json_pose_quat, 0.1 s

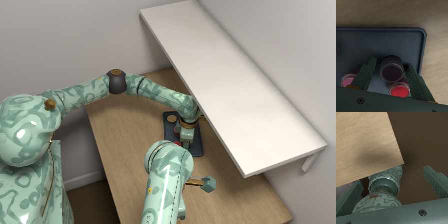R 432 -182 323, 0 0 -100, 0 -100 0, 110. L 611 217 26, -1 1 -100, -39 -92 0, 55. Base. Camera 348 -500 1033, 17 65 -74, 97 -24 1
{"right": {"position": [0.432, -0.182, 0.323], "rotation": [0.000, 1.000, 0.000, -0.001], "gripper": 0.110}, "left": {"position": [0.611, 0.217, 0.026], "rotation": [0.003, -0.980, 0.201, 0.007], "gripper": 0.055}, "base": [0.000, 0.000, 0.000]}

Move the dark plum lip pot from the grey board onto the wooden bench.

{"left": {"position": [0.611, 0.216, 0.026], "rotation": [0.008, -0.980, 0.201, 0.007], "gripper": 0.032}}
